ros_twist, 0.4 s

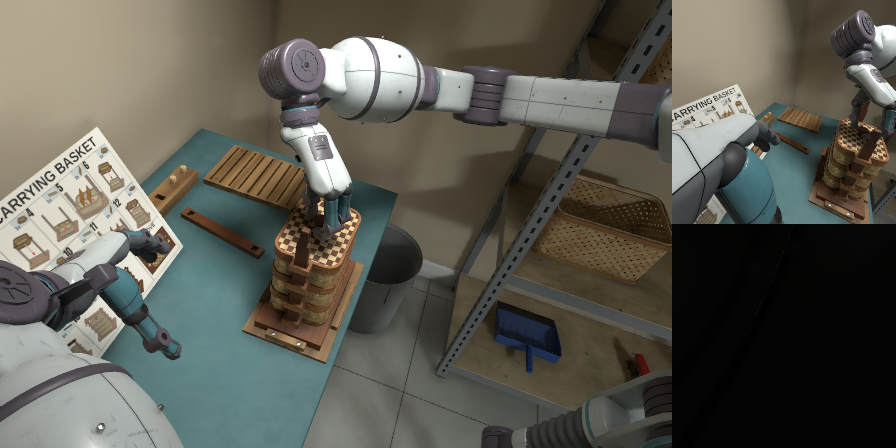R 602 -125 231, 0 1 -100, -72 70 1, 28, tips 21 34 153, 34 83 155, 9 81 154. L 743 134 255, -47 -35 -81, -61 80 0, 119, tips 21 26 145, 30 -142 146, 5 -143 148. Base. Camera 487 456 795, 10 -71 -69, -95 -28 15

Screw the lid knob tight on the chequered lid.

right_twist: {linear: {x: 0.001, y: 0.001, z: 0.000}, angular: {x: 0.00, y: 0.00, z: 0.05}}
right_gripper: {position: 0.028}
right_thumb: {thumb_x: 0.000, thumb_y: 0.000, thumb_z: 0.000}
right_index: {index_x: 0.000, index_y: 0.000, index_z: 0.000}
right_middle: {middle_x: 0.000, middle_y: 0.000, middle_z: 0.000}
left_twist: {linear: {x: 0.000, y: 0.000, z: 0.000}, angular: {x: 0.00, y: 0.00, z: 0.00}}
left_gripper: {position: 0.119}
left_thumb: {thumb_x: 0.000, thumb_y: 0.000, thumb_z: 0.000}
left_index: {index_x: 0.000, index_y: 0.000, index_z: 0.000}
left_middle: {middle_x: 0.000, middle_y: 0.000, middle_z: 0.000}
cmd_vel: {linear: {x: 0.000, y: 0.000}, angular: {z: 0.000}}
